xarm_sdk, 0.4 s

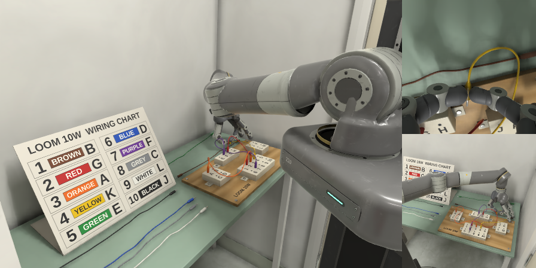R 6 -707 38, -14 9 -99, -94 -33 10, 1, tips 0 -14 158, 30 102 173, 0 10 161, -30 104 172. Base. Camera 464 377 562, -27 -88 -38, -96 29 1
arm.set_servo_cartesian([6.1, -707.3, 38.1, 174.2, 7.2, -71.5])
arm.set_gripper_position(5)
arm.move_thumb(0.0, -14.3, 158.1)
arm.move_index(30.3, 102.4, 172.9)
arm.move_middle(0.0, 10.0, 160.6)
arm.move_ring(-30.3, 103.9, 172.0)
base.move(0.0, 0.0, 0.0)

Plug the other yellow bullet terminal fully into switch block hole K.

arm.set_servo_cartesian([12.4, -724.5, 73.1, 174.0, 2.7, -71.1])
arm.set_gripper_position(0)
arm.move_thumb(0.0, -9.0, 155.0)
arm.move_index(30.3, 94.7, 176.4)
arm.move_middle(0.0, 2.9, 156.6)
arm.move_ring(-30.3, 98.7, 175.1)
base.move(0.1, 0.0, 0.0)
